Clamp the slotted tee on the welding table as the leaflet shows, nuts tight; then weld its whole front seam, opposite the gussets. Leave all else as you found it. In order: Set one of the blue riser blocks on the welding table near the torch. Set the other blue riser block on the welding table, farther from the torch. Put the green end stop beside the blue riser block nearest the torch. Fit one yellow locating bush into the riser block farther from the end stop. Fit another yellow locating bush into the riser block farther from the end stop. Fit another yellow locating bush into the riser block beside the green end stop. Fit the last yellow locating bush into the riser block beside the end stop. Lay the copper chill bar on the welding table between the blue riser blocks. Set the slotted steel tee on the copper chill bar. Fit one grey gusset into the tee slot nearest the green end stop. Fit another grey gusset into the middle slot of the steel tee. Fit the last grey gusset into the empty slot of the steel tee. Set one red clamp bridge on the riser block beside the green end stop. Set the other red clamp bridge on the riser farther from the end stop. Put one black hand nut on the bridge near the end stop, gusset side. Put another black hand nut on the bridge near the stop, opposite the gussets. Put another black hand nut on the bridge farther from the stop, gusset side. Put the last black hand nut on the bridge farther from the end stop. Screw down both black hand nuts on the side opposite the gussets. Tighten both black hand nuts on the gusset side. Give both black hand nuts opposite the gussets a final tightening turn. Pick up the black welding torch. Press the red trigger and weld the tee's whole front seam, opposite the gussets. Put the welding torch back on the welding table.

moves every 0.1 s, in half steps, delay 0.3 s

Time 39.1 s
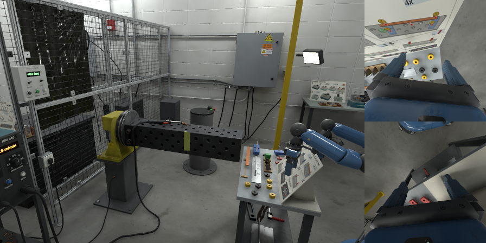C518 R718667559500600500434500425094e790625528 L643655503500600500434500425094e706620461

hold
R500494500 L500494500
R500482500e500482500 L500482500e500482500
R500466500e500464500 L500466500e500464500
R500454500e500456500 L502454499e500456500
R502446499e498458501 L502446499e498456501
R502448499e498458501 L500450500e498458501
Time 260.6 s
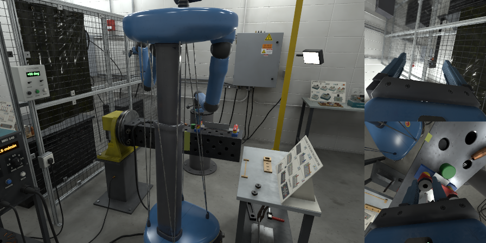C518 R529645669500600500467500594035e544587590 L394517739458542580411500454094e430569672

R501506499499616499500
R500506497500616500500
R500506497500608500500
R500506497500568500500
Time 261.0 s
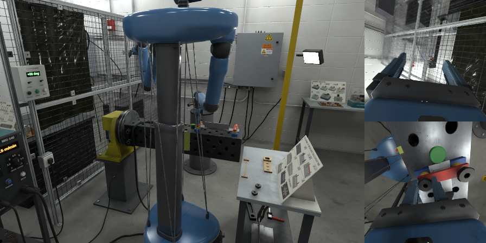C518 R529645669500600500550500587035e544587590 L394517739458542580411500454094e430569672

hold
hold
hold
R500500500
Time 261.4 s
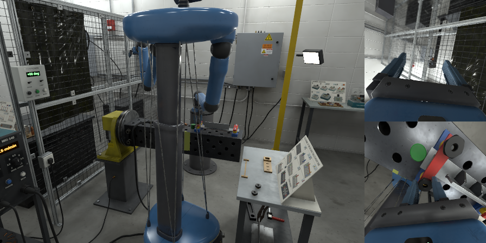C518 R529645669500600501591500542035e544587590 L395517739458542580411500454094e430569672

hold
hold
hold
R500500500500500500511
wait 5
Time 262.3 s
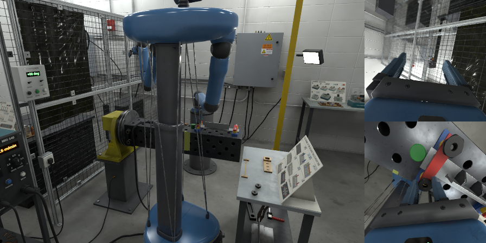C518 R529645669500600500591500541040e544587590 L395517739458542580411500454094e430569672

R503490497500500500511
R507464493
R523448486500498500500
R560452475500494500500
R592466463499488501500
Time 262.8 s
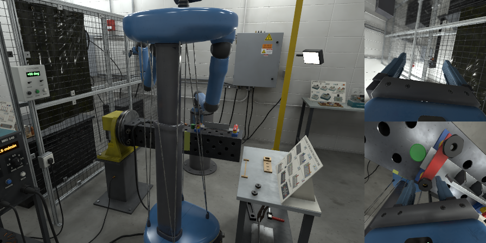C518 R529645669500600500591500541057e544587590 L394517739458542580411500454094e430569672

R608482456497486500500
R612492455499484499500
R612498452500484500500
R610504447499484499500
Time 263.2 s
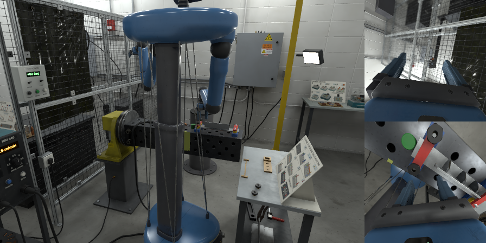C518 R538635665500600501590500544057e548589585 L394517739458542580411500454094e430569672

R606508442500484497500
R603508436500482497500
R599510429499482499500
R594512425499482499500
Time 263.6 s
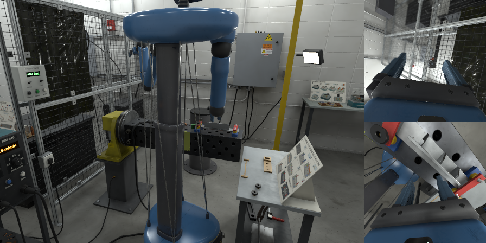C518 R565634653499600500583501555057e552590576 L395517739458542580411500454094e430569672

R590516421499480499500
R585516415499480499500
R579518409499480499500
R574520404500480497500
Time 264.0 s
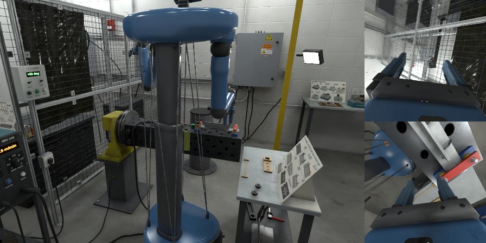C518 R587636638499600500575500566057e552591568 L394517739458542580411500454094e430569672

R567522399500480497500
R558524396499480499500
R551526392499480499500
R543530389499478499500
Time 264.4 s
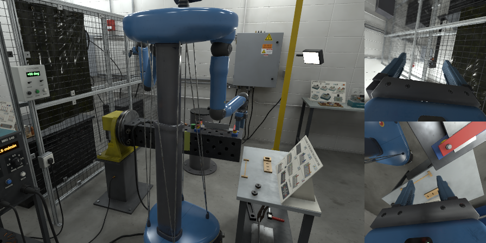C518 R604640619499600500564500577057e549592562 L395517739458542580411500454094e430569672

R534532389499478499500
R530532387499478499500
R531530386497478497500
R527532384497478494500
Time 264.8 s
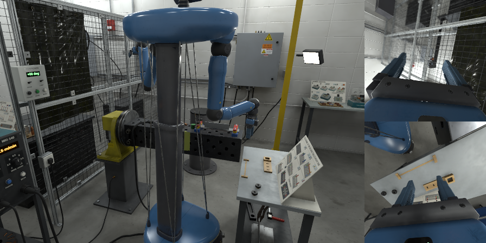C518 R614645599499600501554500584057e544591559 L395517739458542580411500454094e430569672

R516536384497478494500
R503542385497480497500
R490550390497480500500
R478558396496480501500
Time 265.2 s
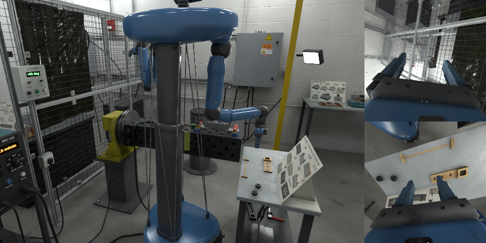C518 R622652571501600501537499593057e542591561 L394517739458542580411500454094e430569672

R462564406497480503500
R457570416497482503500
R467576423499484501500
R480574433499486501500
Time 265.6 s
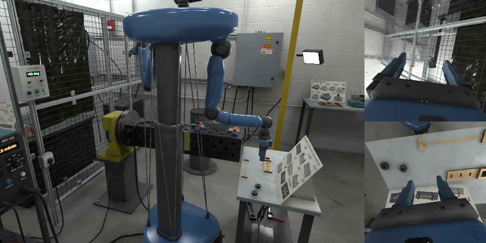C518 R620663548501600501522499598057e542591564 L395517739458542580411500454094e430569672

R491564453497492500500
R498548475497496500500
R500524489
hold
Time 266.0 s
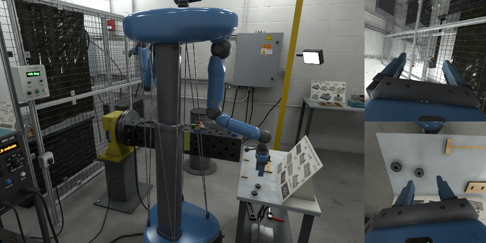C518 R613678531500600501510499599057e546591564 L394517739458542580411500454094e430569672

R500500500
hold
R500508500
R497528500500498500500
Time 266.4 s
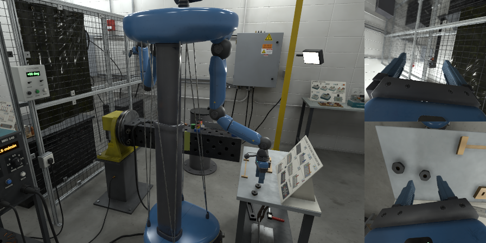C518 R613685528500600500508500600057e549592562 L395517739458542580411500454094e430569672

R497542500
R497544500
R500540500
R500532500
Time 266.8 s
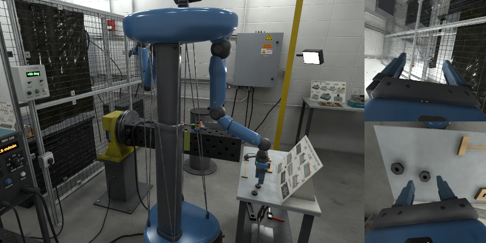C518 R612688528500600500508500600057e550592561 L394517739458542580411500454094e430569672

R500520500
hold
hold
R500498500500500500460
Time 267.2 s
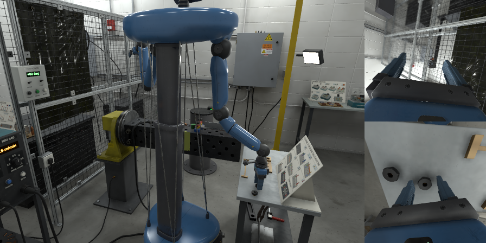C518 R612697528500600500507500600057e555591559 L395517739458542580411500454094e430569672

R500500500500500500460
R500500500500500500460
hold
R500500500500500500460
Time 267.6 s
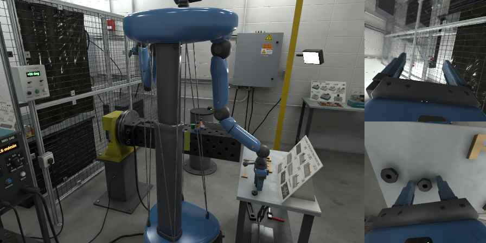C518 R612697528500600500507500600057e555591559 L394517739458542580411500454094e430569672

R500500500500500500461
hold
hold
hold
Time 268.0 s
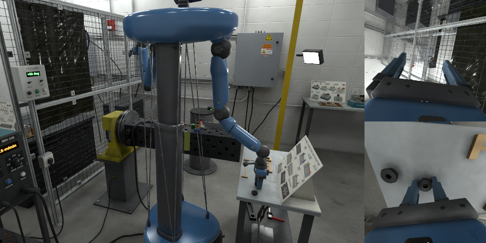C518 R612698528500600500507500600035e555591559 L394517739458542580411500454094e430569672

hold
R506472503500496500500
R518446510500488500500
R542442532500470500500
R567448555500452500500
R577452570501444501500
R577454579503444500500
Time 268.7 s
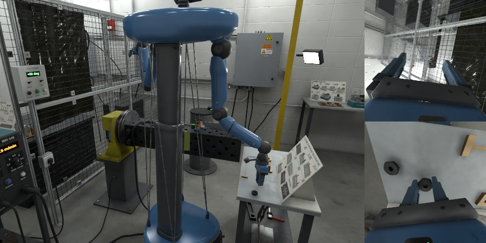C518 R615690530500600499500501600035e553591560 L395517739458542580411500454094e430569672

R568456587503444500500
R559458593501442499500
R551458598500444500500
R544458602501446501500
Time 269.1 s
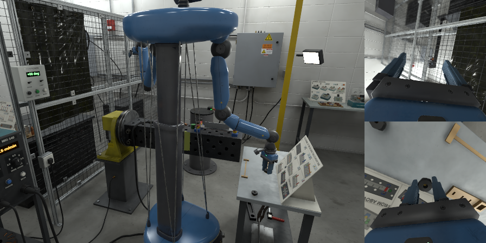C518 R631680546500600500460500592035e557591560 L395517739458542580411500454094e430569672

R534460607503446500500
R528460609503446500500
R520460609500448500500
R512460611500450500500
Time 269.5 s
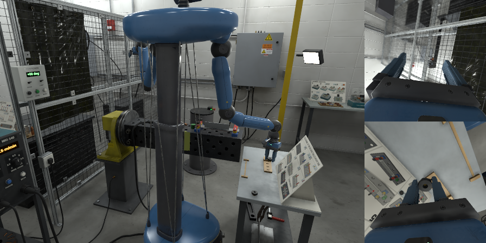C518 R640672564500600499430500571035e564590562 L395517739458542580411500454094e430569672

R503462612503450500500
R494462612503450500500
R487462610501450501500
R481462610501450501500
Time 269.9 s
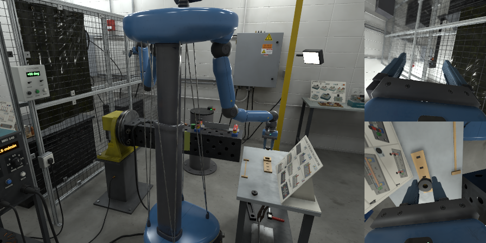C518 R645662592500600499406501534035e569589568 L395517739458542580411500454094e430569672

R473464610500452500500
R466464608500454500500
R459464604501454501500
R452464600501454501500
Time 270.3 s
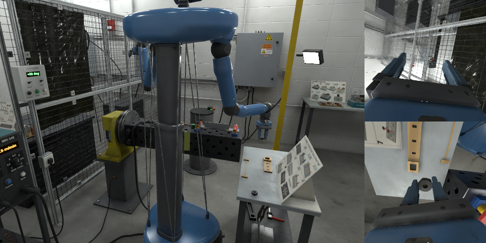C518 R642654616500600500400500497035e573588575 L395517739458542580411500454094e430569672

R446466597501454501500
R439466595501454501500
R434468592500456500500
R429470588500456500500
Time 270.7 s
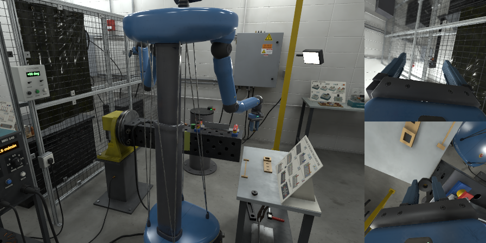C518 R633647636500600500406500466035e573586583 L395517739458542580411500454094e430569672

R428474578501458501500
R431482567501462501500
R450500546501472501500
R473518524501486501500
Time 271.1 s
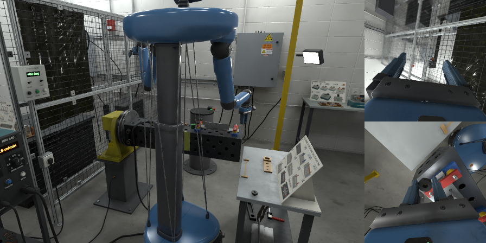C518 R617640659500600499426500433035e572583592 L395517739458542580411500454094e430569672

R489518508
R499506501501498499500
hold
R500498500500500500500
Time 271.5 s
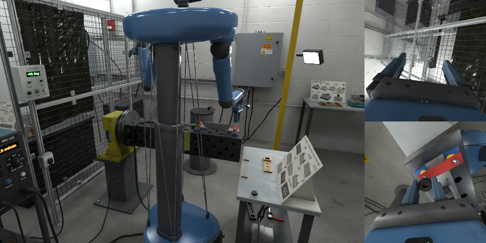C518 R607641667500600500438500421035e569582597 L394517739458542580411500454094e430569672

hold
R500502500
R501504499
R501506499500502500500
R501510499
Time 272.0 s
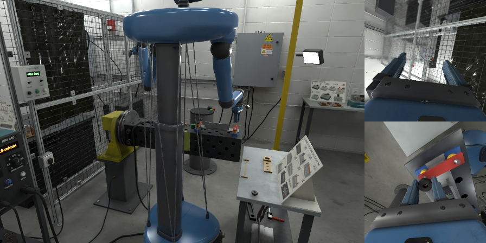C518 R607641667500600500439500421035e569582597 L395517739458542580411500454094e430569672

R500510500
R500510500
R500510500
R500510500
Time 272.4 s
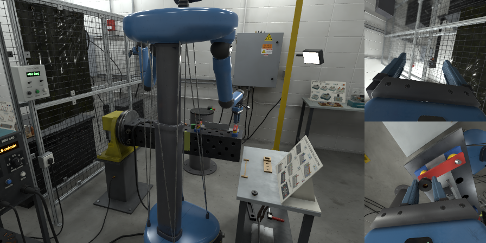C518 R608643667500600500438500422035e569582597 L395517739458542580411500454094e430569672

R500510500
hold
hold
hold
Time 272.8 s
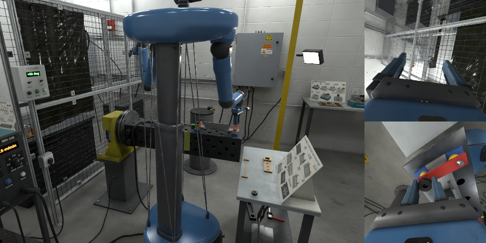C518 R608645667500600500438500422035e569582597 L395517739458542580411500454094e430569672

hold
R500504500500548500500
R500504500500596500500
R500504500500612500500
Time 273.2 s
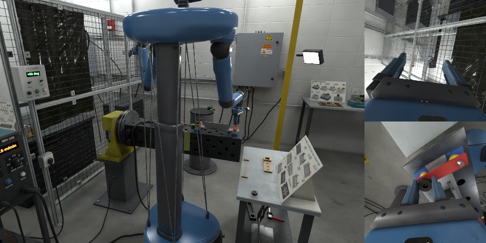C518 R608645667500600500438500422035e569582598 L394517739458542580411500454094e430569672

R500504500500614500500
R500504500500616500500
R500504500500616500500
R501504501500614500500
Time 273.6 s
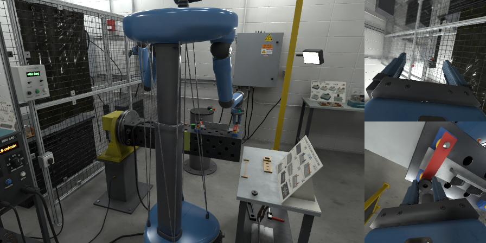C518 R608645667500600500403500477035e569582598 L394517739458542580411500454094e430569672

R501504501500614500500
R501504501500616500500
R501504501500616500500
R501504501500616500500
